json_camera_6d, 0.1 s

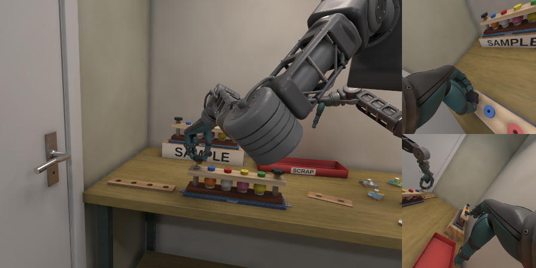R 439 -69 1190, -55 80 24, -83 -56 -1, 96, tips 15 -12 123, 21 106 124, 4 106 125, -13 107 122. L -7 71 915, -1 97 23, 77 15 -62, 30, tips 15 -24 124, 23 -68 125, 7 -68 126, -10 -43 56. Base. Camera 1263, 6 -97 -22
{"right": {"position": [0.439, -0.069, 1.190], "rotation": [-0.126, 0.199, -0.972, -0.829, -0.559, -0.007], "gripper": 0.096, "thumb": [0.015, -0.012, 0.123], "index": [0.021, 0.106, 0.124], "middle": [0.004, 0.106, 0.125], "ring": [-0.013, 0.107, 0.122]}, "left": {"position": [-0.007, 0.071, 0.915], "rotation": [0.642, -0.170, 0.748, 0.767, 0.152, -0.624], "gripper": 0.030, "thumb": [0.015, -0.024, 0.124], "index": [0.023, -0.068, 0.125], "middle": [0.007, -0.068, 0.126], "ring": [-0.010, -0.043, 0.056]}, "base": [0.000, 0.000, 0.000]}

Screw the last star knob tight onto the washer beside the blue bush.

{"right": {"position": [0.439, -0.069, 1.190], "rotation": [-0.126, 0.199, -0.972, -0.829, -0.559, -0.007], "gripper": 0.096, "thumb": [0.015, -0.012, 0.123], "index": [0.021, 0.106, 0.124], "middle": [0.004, 0.106, 0.125], "ring": [-0.013, 0.107, 0.122]}, "left": {"position": [-0.006, 0.077, 0.916], "rotation": [0.642, -0.171, 0.747, 0.767, 0.152, -0.624], "gripper": 0.015, "thumb": [0.018, -0.050, 0.116], "index": [0.022, -0.054, 0.121], "middle": [0.006, -0.056, 0.122], "ring": [-0.010, -0.042, 0.056]}, "base": [0.000, 0.000, 0.000]}
